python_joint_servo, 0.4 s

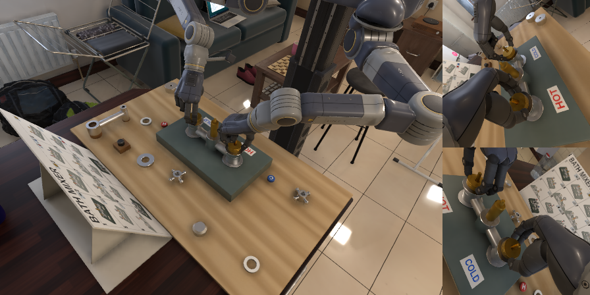R joints 46 94 -101 112 63 -48 45, 470 -88 126, 1 0 -100, 83 55 1, 33, tips 10 23 124, 24 73 125, 6 70 124, -10 40 61, -21 40 55. L joints 46 85 -93 93 109 -58 -42, 465 85 127, -1 -1 -100, -14 99 -1, 34, tips 19 -23 124, 23 -70 125, 6 -72 125, -10 -40 62, -21 -39 55. Torso joints 650. Base. Camera 938 414 713, -53 -43 -73, -68 72 7
right.servo_j([0.800, 1.640, -1.770, 1.951, 1.099, -0.841, 0.778])
right.gripper.move(0.033)
right.move_thumb(0.010, 0.023, 0.124)
right.move_index(0.024, 0.073, 0.125)
right.move_middle(0.006, 0.070, 0.124)
right.move_ring(-0.010, 0.040, 0.061)
right.move_little(-0.021, 0.040, 0.055)
left.servo_j([0.796, 1.479, -1.619, 1.623, 1.903, -1.004, -0.730])
left.gripper.move(0.034)
left.move_thumb(0.019, -0.023, 0.124)
left.move_index(0.023, -0.070, 0.125)
left.move_middle(0.006, -0.072, 0.125)
left.move_ring(-0.010, -0.040, 0.062)
left.move_little(-0.021, -0.039, 0.055)
torso.move(0.650)
base.move(0.000, 0.000, 0.000)

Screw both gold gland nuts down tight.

right.servo_j([0.739, 1.563, -1.730, 1.989, 0.906, -1.075, 1.119])
right.gripper.move(0.018)
right.move_thumb(0.020, 0.041, 0.120)
right.move_index(0.022, 0.062, 0.123)
right.move_middle(0.006, 0.062, 0.122)
right.move_ring(-0.010, 0.041, 0.057)
right.move_little(-0.021, 0.041, 0.053)
left.servo_j([0.722, 1.438, -1.572, 1.491, 1.992, -1.177, -1.026])
left.gripper.move(0.017)
left.move_thumb(0.013, -0.041, 0.119)
left.move_index(0.023, -0.064, 0.124)
left.move_middle(0.006, -0.064, 0.123)
left.move_ring(-0.010, -0.041, 0.057)
left.move_little(-0.021, -0.041, 0.052)
torso.move(0.653)
